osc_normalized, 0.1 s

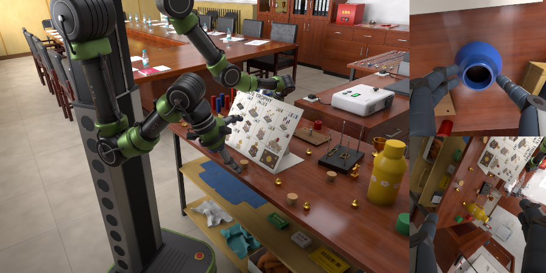R 459 -124 357, 25 76 -60, -28 65 70, 126, tips 0 -75 146, 12 74 147, -12 74 147. L 374 685 65, 0 0 -100, -75 66 0, 59, tips 0 39 145, 12 -38 147, -12 -38 146. Base. Camera 729 -830 776, -41 79 -46, 90 44 -5

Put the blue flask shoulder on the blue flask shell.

[0.000, 0.000, 0.000, 0.000, 0.000, 0.000, -1.00, 0.000, 0.000, 0.000, 0.000, 0.000, 0.000, 0.000, 0.000, 0.000, 0.000, 0.000, 0.000, 0.000, 0.000, 0.000, 0.20, 0.000, -0.010, 0.000, 0.000, 0.010, 0.000, 0.000, 0.010, 0.000, 0.000, 0.000, 0.000]
